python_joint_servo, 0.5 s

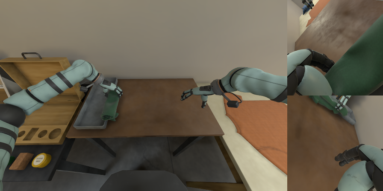R joints 65 90 -57 119 120 -55 -5, 454 -244 100, 0 0 -100, 51 86 0, 81, tips 12 -10 103, 18 89 104, 3 89 106. L joints 66 57 -49 87 129 -84 -27, 535 175 54, 0 2 -100, -4 100 1, 58, tips 14 -3 104, 18 -73 105, 3 -74 105. Torso joints 210. Base. Head 0 39. Camera 165 0 480, 66 0 -75, 0 -100 0
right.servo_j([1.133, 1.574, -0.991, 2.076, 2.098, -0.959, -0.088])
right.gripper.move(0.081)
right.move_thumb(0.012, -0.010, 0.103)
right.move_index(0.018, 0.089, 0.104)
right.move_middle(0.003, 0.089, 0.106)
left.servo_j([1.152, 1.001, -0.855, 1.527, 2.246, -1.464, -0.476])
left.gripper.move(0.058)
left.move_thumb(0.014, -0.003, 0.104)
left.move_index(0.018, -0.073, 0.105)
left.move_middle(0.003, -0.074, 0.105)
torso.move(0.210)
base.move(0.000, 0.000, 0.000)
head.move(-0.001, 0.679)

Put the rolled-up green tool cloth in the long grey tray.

left.servo_j([1.078, 1.099, -0.803, 1.466, 2.345, -1.538, -0.612])
left.gripper.move(0.043)
left.move_thumb(0.015, -0.037, 0.099)
left.move_index(0.017, -0.051, 0.102)
left.move_middle(0.003, -0.063, 0.104)
